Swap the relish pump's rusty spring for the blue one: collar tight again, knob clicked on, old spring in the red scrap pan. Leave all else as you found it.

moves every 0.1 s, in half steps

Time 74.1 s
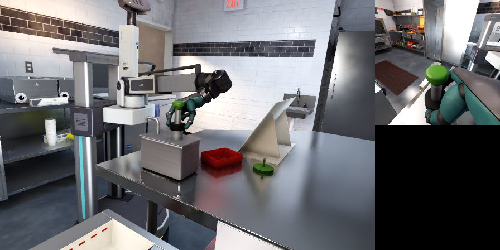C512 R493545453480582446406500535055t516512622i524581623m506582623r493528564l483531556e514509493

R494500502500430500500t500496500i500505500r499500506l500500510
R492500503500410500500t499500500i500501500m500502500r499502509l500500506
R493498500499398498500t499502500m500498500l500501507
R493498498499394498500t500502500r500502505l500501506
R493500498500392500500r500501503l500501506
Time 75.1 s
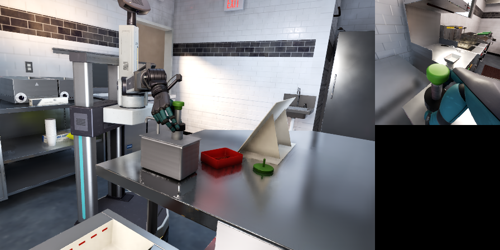C512 R492546453556583495489501401060t515510622i524585623m506585623r492532578l482532570e455509507

R503496490499394496500
R504494489499392496500
R506496491500392497500
R507496492502392499500
R508496494503398498500
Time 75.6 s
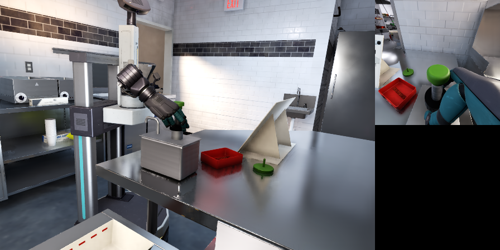C512 R492546453539583540572501430060t515510622i524585623m506585623r492532578l482532570e446509470

R506496495503414498500
R505498496502434499500t500503500i500498500m500497500
R504498499502464499500t500506500i500495500m500493500
Rt500510500i500492500m500490500
R503498500501496502500t500510500i500490500m500496500
